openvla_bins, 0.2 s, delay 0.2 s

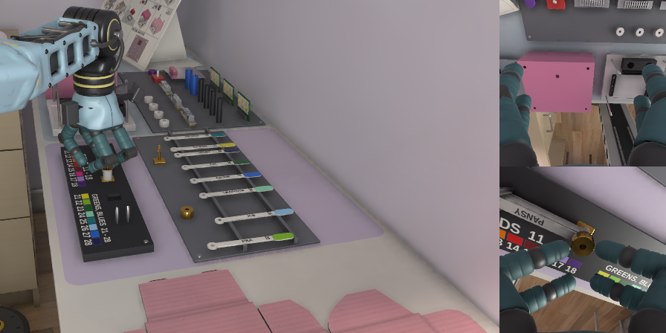R -243 6 883, -8 90 43, 76 33 -56, 20, tips 19 -18 109, 19 18 109, -19 14 108, -19 -14 108. L -273 -400 1240, -8 90 43, 38 42 -82, 112, tips 19 66 131, 19 -66 131, -19 -66 131, -19 66 131. Base. Camera 1216, 8 -90 -43

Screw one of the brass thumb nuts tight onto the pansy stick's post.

135 128 130 136 45 89 47 128 128 128 128 128 128 128 128 128 128 128 128 128 128 128 128 128 128 255 128 128 128 128 128 128 128 128 128 128 128 128 128 128 128
